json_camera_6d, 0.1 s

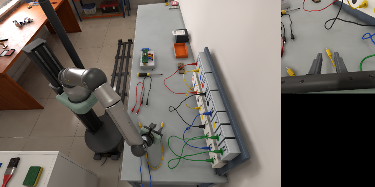R 100 198 889, 48 -23 85, 85 35 -39, 29. Base. Camera 1710, -10 -61 -79
{"arm": {"position": [0.100, 0.198, 0.889], "rotation": [0.210, -0.907, -0.364, 0.852, 0.352, -0.386], "gripper": 0.029}, "base": [0.000, 0.000, 0.000]}

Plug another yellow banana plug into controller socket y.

{"arm": {"position": [0.116, 0.189, 0.918], "rotation": [0.211, -0.907, -0.364, 0.852, 0.353, -0.386], "gripper": 0.029}, "base": [0.000, 0.000, 0.000]}
